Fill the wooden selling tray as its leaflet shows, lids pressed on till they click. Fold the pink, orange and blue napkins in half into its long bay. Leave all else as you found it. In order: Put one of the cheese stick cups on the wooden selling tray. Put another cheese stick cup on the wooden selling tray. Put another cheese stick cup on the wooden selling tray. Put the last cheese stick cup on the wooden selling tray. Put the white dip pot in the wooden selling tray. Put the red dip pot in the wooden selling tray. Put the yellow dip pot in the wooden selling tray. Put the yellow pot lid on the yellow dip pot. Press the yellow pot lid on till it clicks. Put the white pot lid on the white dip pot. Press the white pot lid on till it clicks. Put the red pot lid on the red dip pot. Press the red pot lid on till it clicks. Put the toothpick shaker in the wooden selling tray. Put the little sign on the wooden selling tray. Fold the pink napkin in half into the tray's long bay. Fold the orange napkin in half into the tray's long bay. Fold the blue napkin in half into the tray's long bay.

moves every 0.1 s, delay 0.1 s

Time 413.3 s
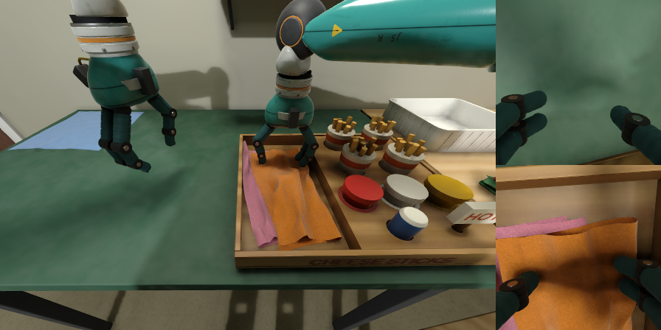C540 R521564324502600499600498499066t500457645i512539646m488543646e575498275 L457547309499600500536500593058t500538645i512463646m488463647e395477270 E500540

R501492500i500489499m500487499
R500484500t500509499i500491499m500491499
R500479500t500485502i500511501m500509501
R499473500
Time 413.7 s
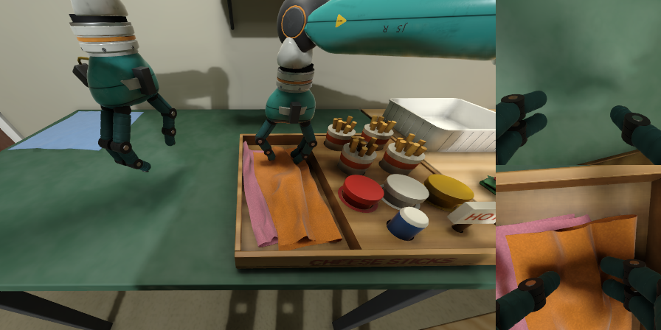C540 R521561324502600500600498499035t500476643i512527645m488529646e576496275 L457547309499600500536500593058t500538645i512463646m488463647e395477270 E500540

R500469499i500513501
R500478500
hold
hold
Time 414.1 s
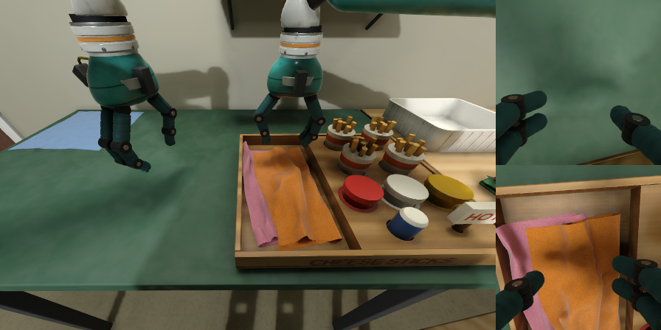C540 R521550324502600500600498499063t500459645i512539647m488540647e577491277 L457547309499600500536500593058t500538645i512463646m488463647e396477270 E500540

hold
R500500500500498500500 L501500501
R500500501500496500500 L502500502500499500500
R501499502500492500500 L503500504500498500500
